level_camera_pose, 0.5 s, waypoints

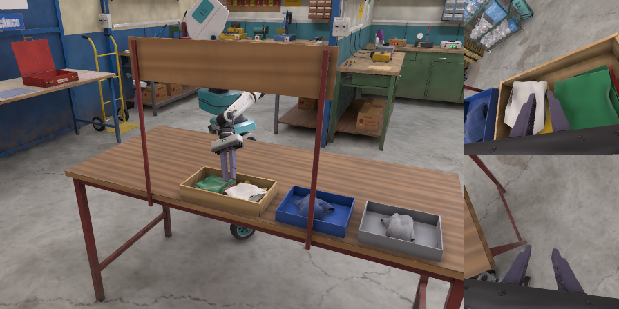R -606 629 2264, -15 98 -16, -55 6 84, 44. L -12 645 1292, 7 72 -69, -82 43 37, 24. Base. Camera 1523, 0 39 92, 100 0 0
R348657816485598484445506584044 L497661573507572431418543537024 B500500500

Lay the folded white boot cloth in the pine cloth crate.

R348657816486598484445506584044 L497650578495583444421532553034 B499500500
